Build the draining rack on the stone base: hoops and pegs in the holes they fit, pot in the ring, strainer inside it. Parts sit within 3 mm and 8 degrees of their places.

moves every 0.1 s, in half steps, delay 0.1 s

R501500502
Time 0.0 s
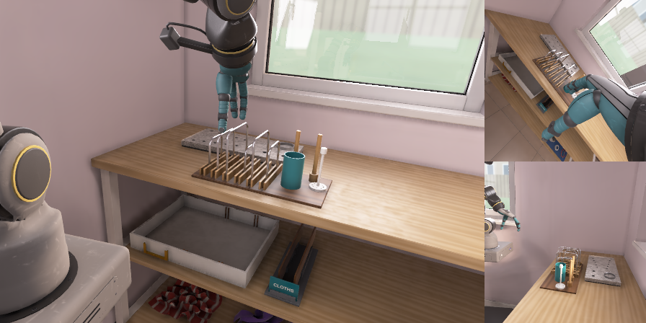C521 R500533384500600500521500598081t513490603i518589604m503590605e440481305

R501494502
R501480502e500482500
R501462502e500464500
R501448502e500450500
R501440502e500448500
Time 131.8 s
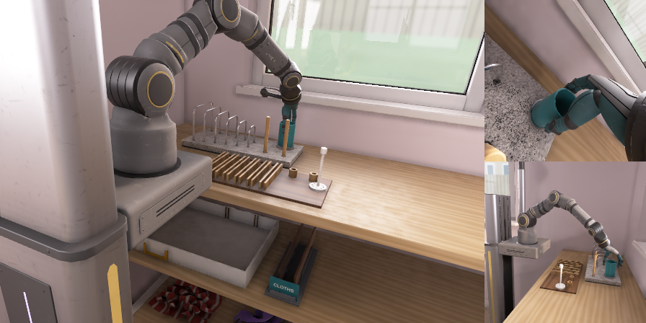C521 R544571523500600500538500592067t513499605i520579605m505579605e486488450

R501412496
R507402476
R510412452
R520440419e486450454
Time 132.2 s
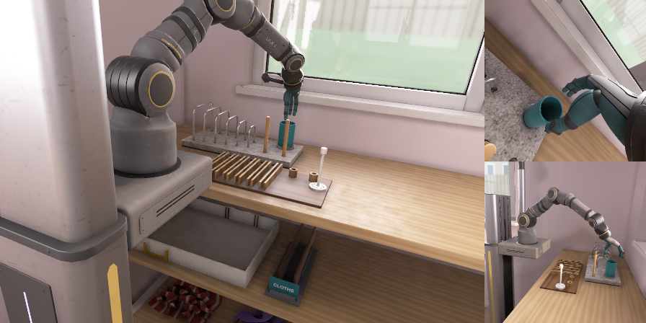C521 R545556521500600500538500592067t513499605i520579605m505579605e482481446

R523470395e493454446
R527490379
R527496374
R527496374
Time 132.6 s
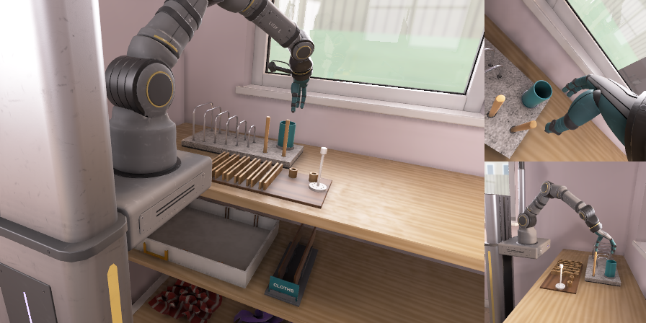C521 R549550503500600500538499592067t513499605i520579605m505579605e481473435

R527496374
R526498375
R527498374
R527498376
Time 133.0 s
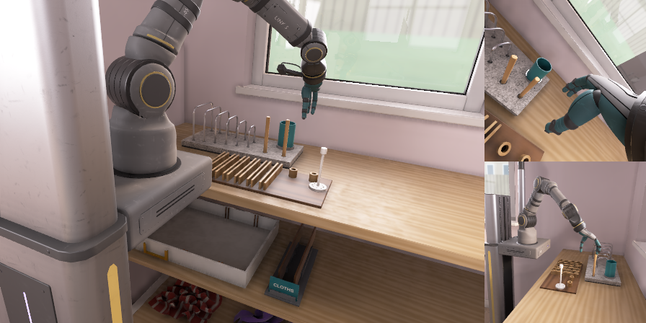C521 R553550480500600501538499592067t513499605i520579605m505579605e482468426

R527498379
R526498389
R521498403
R515498429
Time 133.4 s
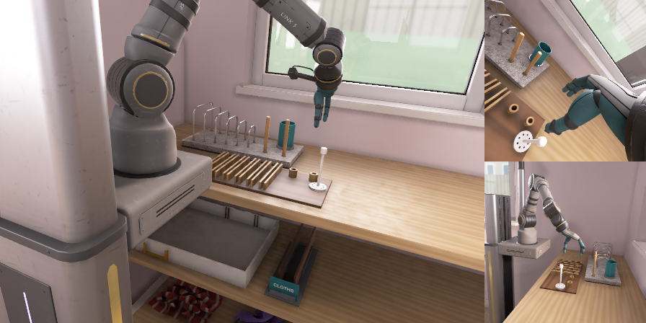C521 R558549459500600500538499592067t513499605i520579605m505579605e482467419

R510498452
R505500474
R503500489
hold
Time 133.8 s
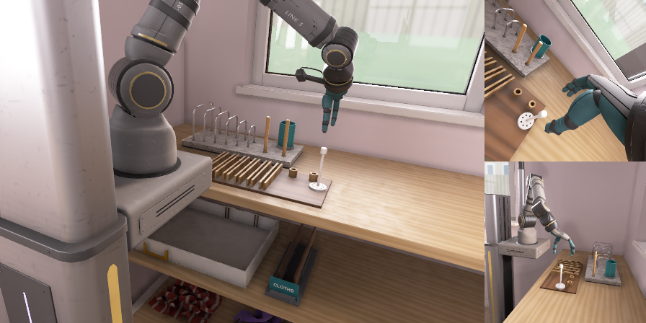C521 R559549451500600500538500592067t513499605i520579605m505579605e483467418

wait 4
R500500503
hold
R501500501500498500500
R501500501
hold
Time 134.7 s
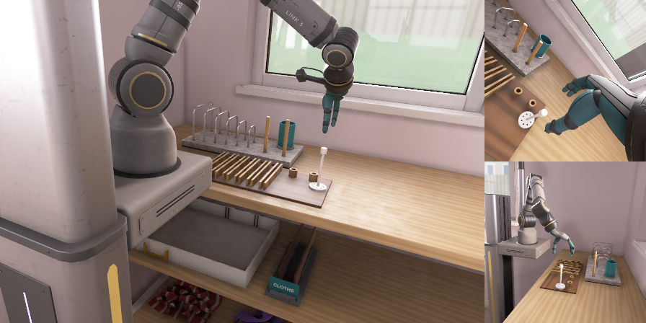C521 R559549451500600500538500593067t513499605i520579605m505579605e483467418

hold
R500518500t500505500i500495500m500495500
R499538499t500511500i500489500m500489500
R497562500t500512500i500488500m500488500
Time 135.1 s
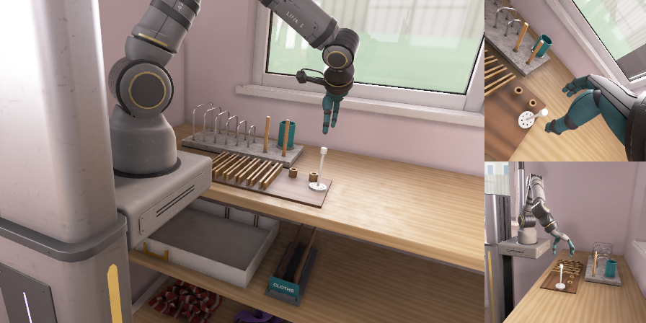C521 R559552451500600500537500593059t513503605i520574605m505575606e484467418

R499574499t500511500i500489500m500488500
R499568501t500510500i500495500m500495500
R500552500t500503500i500495500m500495500
R500528500t500503500i500496500m500496500
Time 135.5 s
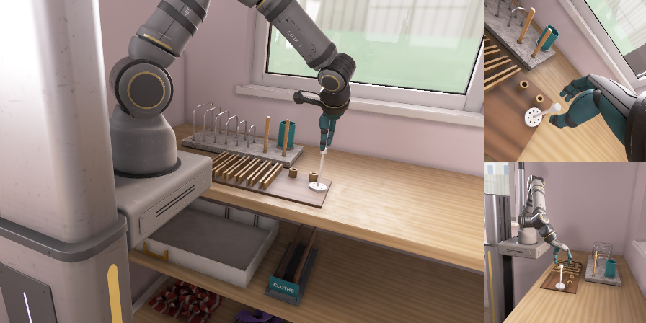C521 R559564451500600500537500593037t513515605i520564606m505565606e489471420

Rt500499500i500499500m500499500
Rt500505499i499497499m500497499
Rt500502500i500499500m500499500
Rt500502500i500498500m500498500
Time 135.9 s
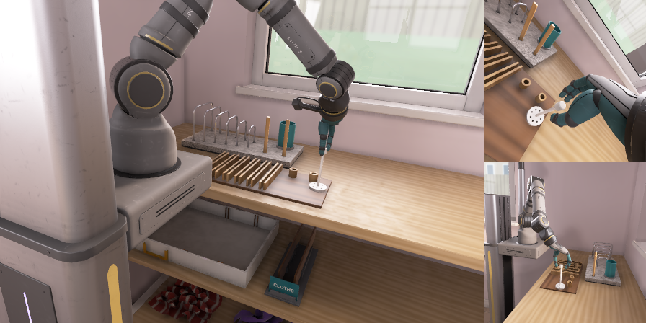C521 R559565451500600500537500593031t513517604i520561605m505561605e490471420

Rt500503500i499499500m499498500
Rt499503500i499498500m499498500
Rt499505500i499497499m499497499
Rt500504500i500497499m499497499
Rt500504500i500497499m499497499
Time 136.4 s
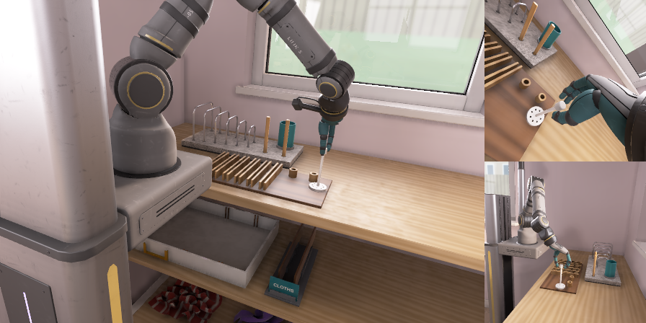C521 R559565451500600500537500593024t512522604i519558605m504558605e490471420

Rt501504500i500497500m499497499
Rt501504500m500497499
Rt501504500i500498500m500497499
Rt501504500i500497500m500497499
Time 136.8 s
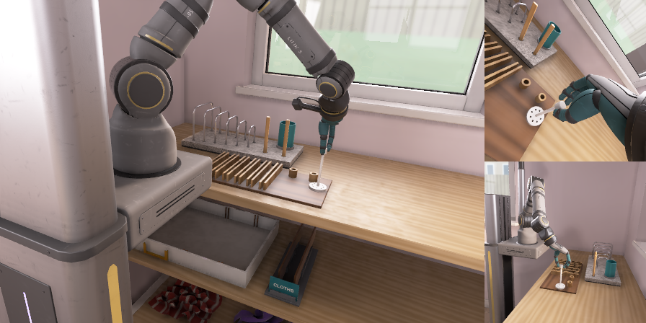C521 R559565451500600500537500593017t513526604i519555604m503555604e490471420

Rt500504499i500497499m500497499
Rt500505499i499497499m500497499
Ri499497499m500497499
Rt500504499
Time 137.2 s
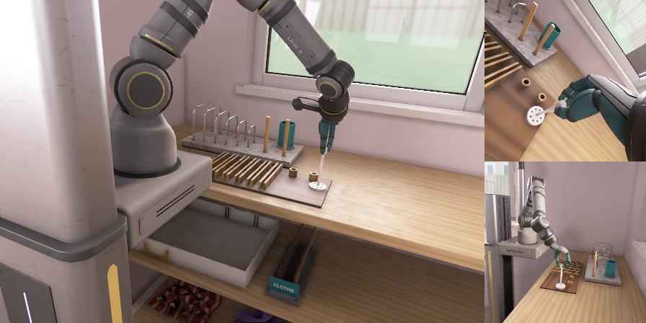C521 R559565451500600500537500593011t513529604i519553604m503552603e490471420

Rt500505499m500497499
R499498501i500497499
R499482501
R500462500
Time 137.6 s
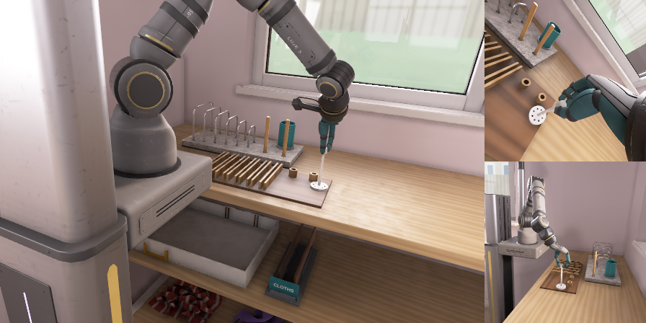C521 R559564451500600500537500593009t513529604i519552604m503551602e490471420

R501428501
R501402501
R500380503
R500372503499502501500
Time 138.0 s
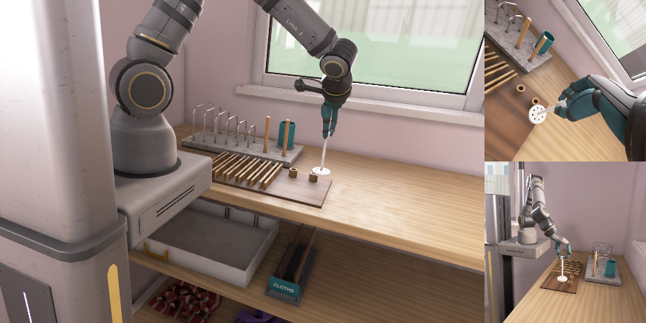C521 R559549451500600500537500593009t513529604i519552604m503550602e483467417

R499370513
R495378528
R487412565
R479452599
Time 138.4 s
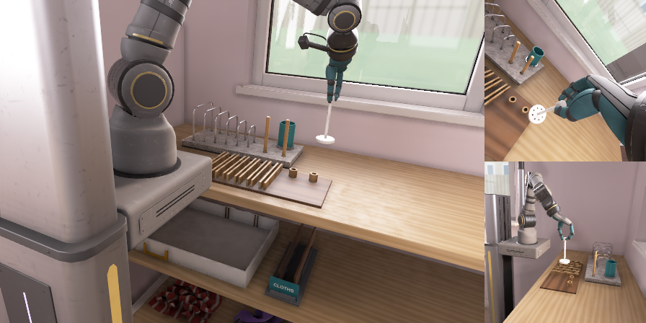C521 R558528455500600500538500592009t513529604i519552604m503550602e476464415

R476484624
R474496631
R473500632
R473502632
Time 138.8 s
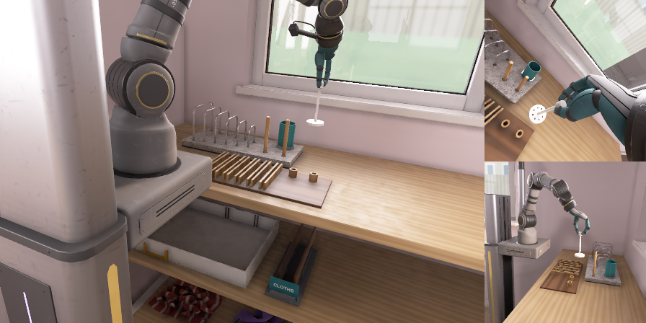C521 R554526477499600499538501592009t513529604i519552604m503550602e477465421

R475502634e505522558
R475502634
R473502632
R473502629
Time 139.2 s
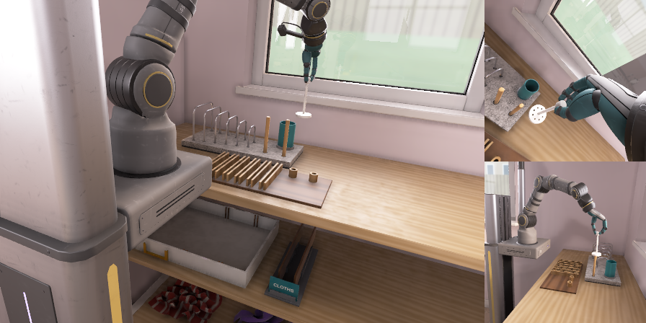C521 R549526501499600499538501592009t513529604i519552604m503550602e478470432

R476500618
R480502605
R486500578
R491500553501500499500
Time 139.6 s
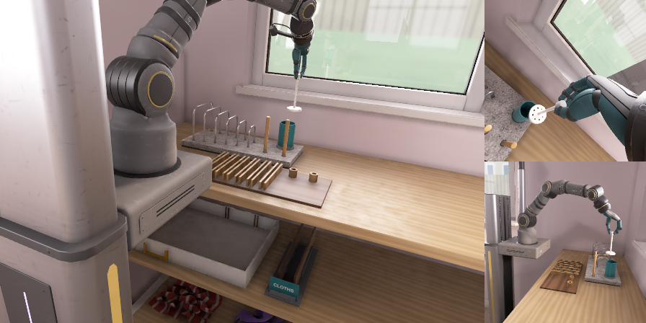C521 R545527520499600499538501592009t513529604i519552604m503550602e481477442

R493500527
R497500511
hold
hold
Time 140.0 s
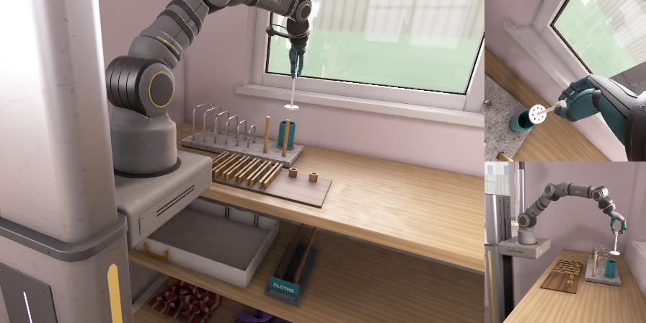C521 R545527524500600500538500592009t513529604i519552604m503550602e481479444

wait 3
R501498499
hold
hold
R493508490
R487520485
R486536483
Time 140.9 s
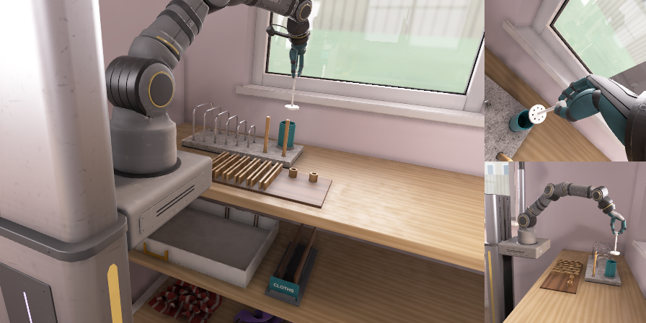C521 R544528523500600500538500592009t513529604i519552604m503550602e480477443

R491546489
R497544494
R500536497
R501520499
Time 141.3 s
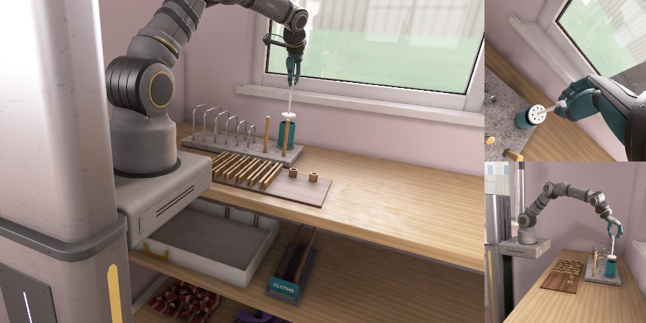C521 R543535521500600500538500592009t513529604i519552604m503550602e479476442

hold
hold
R500500500
hold
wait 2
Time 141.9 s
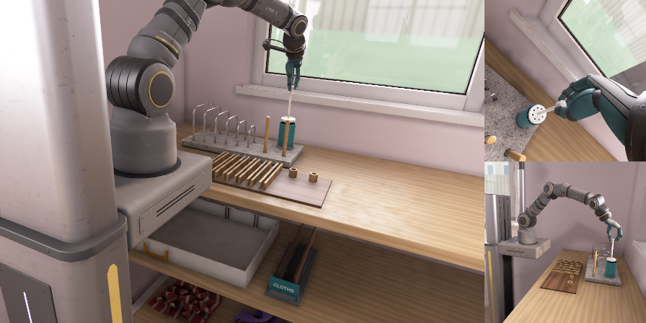C521 R543537521500600500538500592009t513529604i519552604m503550602e479476442

R501502501
R500506503
R500508503
R500508503
R501508501
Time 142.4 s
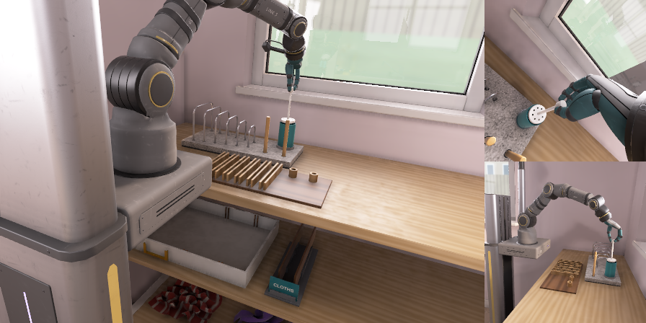C521 R543538521500600500538500592009t513529604i519552604m503550602e480477443

R501508501
R500510500
R500510500
R501508499
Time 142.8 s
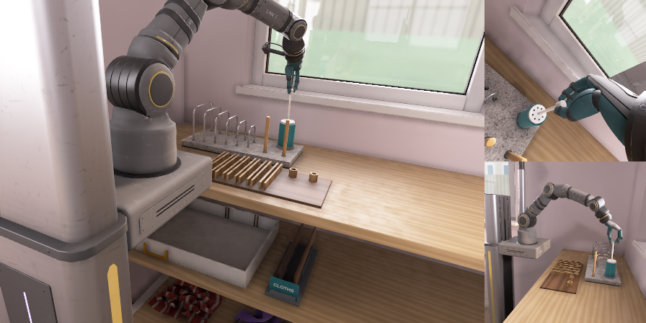C521 R542540521500600500538500592009t513529604i519552604m503550602e480477443

hold
hold
hold
R501512501
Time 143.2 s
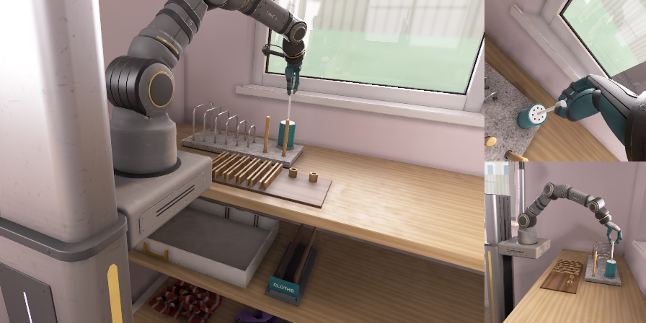C521 R543540521500600500538500592009t513529604i519552604m503550602e480477443

R501526501
R501542501
R501550501
R503554503
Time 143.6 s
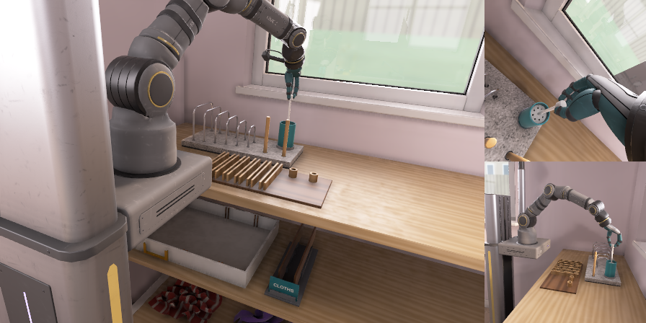C521 R543547522500600500538500592009t513529604i519552604m503550602e481479444

R503556503
R503556503
R503550503
R501540501
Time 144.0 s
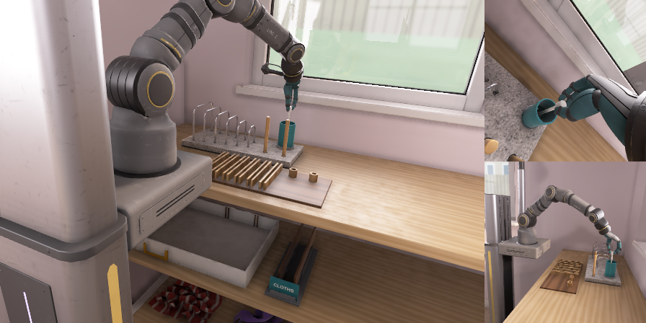C521 R543556522500600499538501592009t513529604i519552604m503550602e484482446

R501528501
hold
hold
R500500500
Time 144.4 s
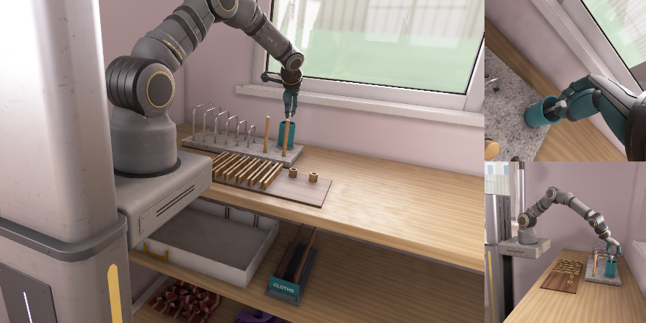C521 R543560522500600500538500592009t513529604i519552604m503550602e485483447

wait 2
Rt500497500i499502500m500502500
hold
Rt501497500
Rt500496500i500502500m501502500
Rt499496501
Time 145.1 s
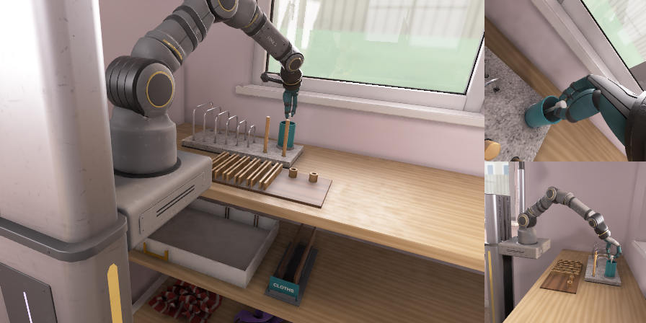C521 R543560522500600500538500592014t513527604i518554604m503552602e485483447

Rt498496500i500503500m500503501
Rt498496500i500503501m500503501
Rt499497500i500503501m500503501
Rt499496500i500503501m500503501
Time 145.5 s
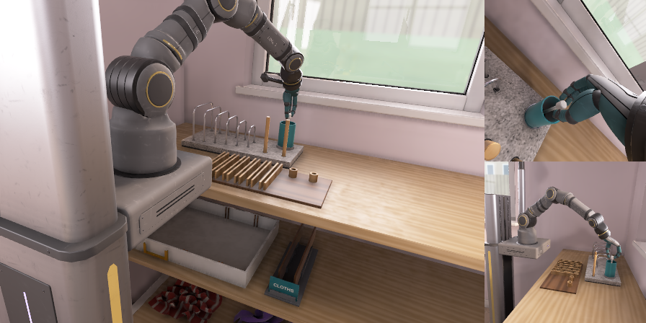C521 R543560522500600500538500592022t512522605i518557604m504555603e485483447

Rt499496500i500503501m500503501
Rm500503501
Rt500498500m500503501
hold
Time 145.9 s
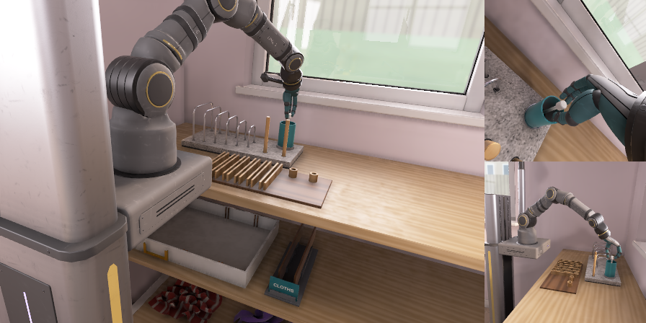C521 R543560522500600500538500592030t511518605i518561605m504560605e485483447

R501496499t502498500i502502500m502504501
R501486499t502493500i502508500m502508501
R500468497t501489500i502511500m501512500
R496444490
R492426479
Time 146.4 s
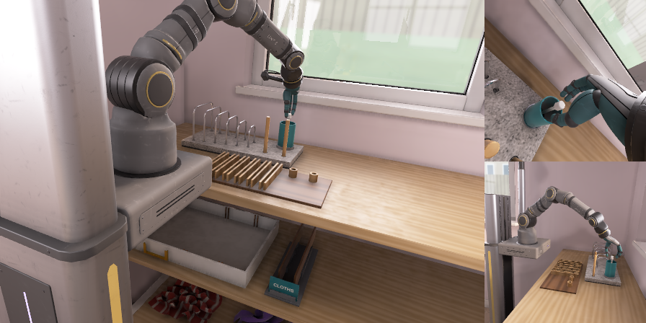C521 R543557522500600500538500592045t513511605i520569606m505569605e483481445

R488422469m500502500
R485430464
R488448469
R491464478
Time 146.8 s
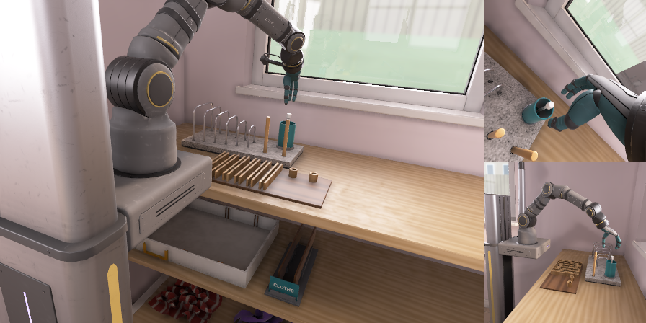C521 R541544517500600500538500592053t512507605i520572605m505572605e479474439

R495480487
hold
hold
hold
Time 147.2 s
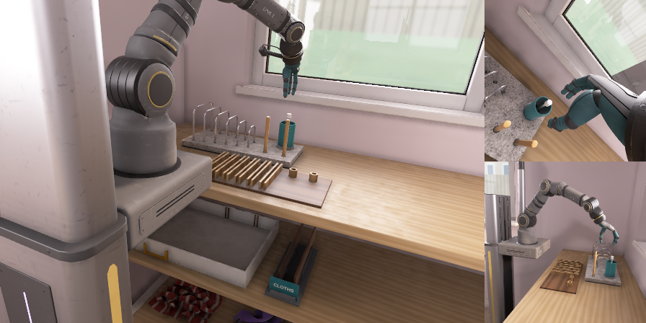C521 R540541515500600500538500592053t512507605i520572605m505572605e478473438

hold
hold
hold
hold
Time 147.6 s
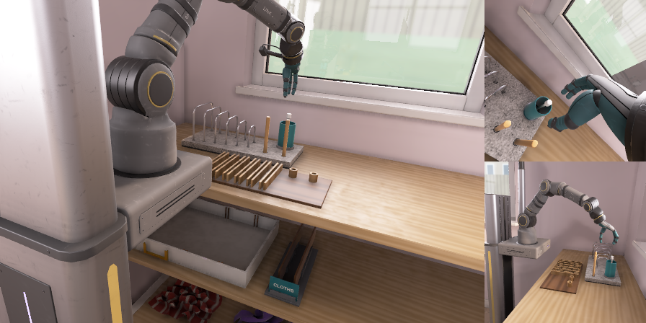C521 R540541515500600500538500592053t512507605i520572605m505572605e478473438

hold
hold
hold
hold
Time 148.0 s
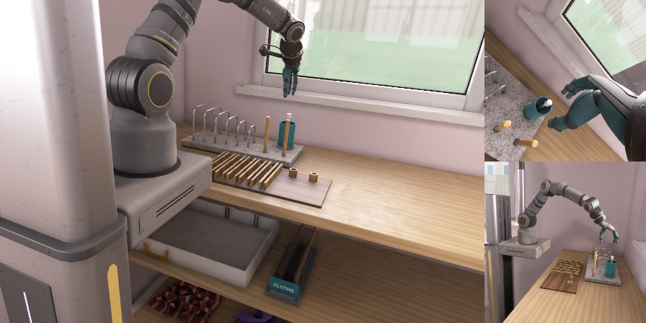C521 R540541515500600500538500592053t512507605i520572605m505572605e478473438

done
